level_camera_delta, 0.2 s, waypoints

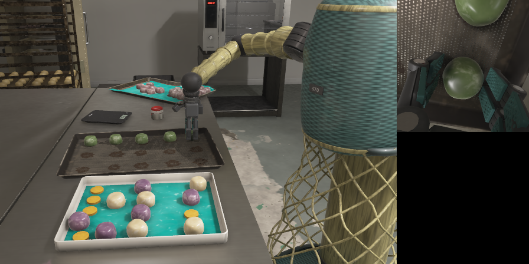R -26 585 1473, 0 100 0, -8 0 100, 64. Base. Camera 614, 0 37 93, 100 -1 0

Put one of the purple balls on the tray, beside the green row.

R500491499 B500500500
